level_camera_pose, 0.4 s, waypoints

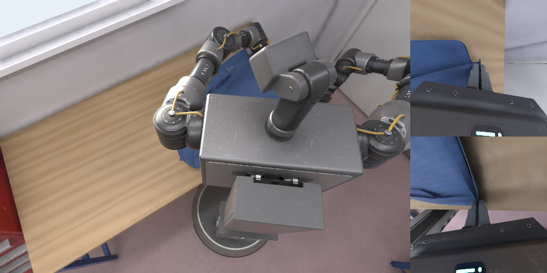R 489 996 587, -27 93 -24, 81 35 46, 4. L 256 951 936, 18 79 59, 87 -40 28, 3. Base. Camera 1021, -2 91 41, 100 2 0
R622749397473593476581535546004 L564738484518579559587460528003 B500500500

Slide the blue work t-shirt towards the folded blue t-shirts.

R622749397474594477582534547000 L564738484518578560587459527000
